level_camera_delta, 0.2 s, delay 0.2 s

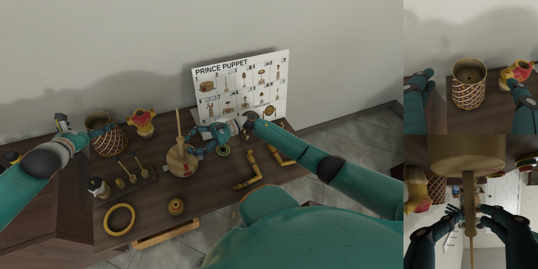R -27 581 356, -93 16 -34, 35 1 -94, 31, tips 0 -25 145, 12 24 147, -12 24 147. L -357 520 381, -7 54 84, 100 0 9, 125, tips 0 71 146, 12 -70 147, -12 -70 147. Base. Camera 709, 2 82 57, 100 -3 0

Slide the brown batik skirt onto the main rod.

R564487510511500484503t500498500i500502500m500502500 L498533514501501500491t500493501i500506501m500506501 B500500500
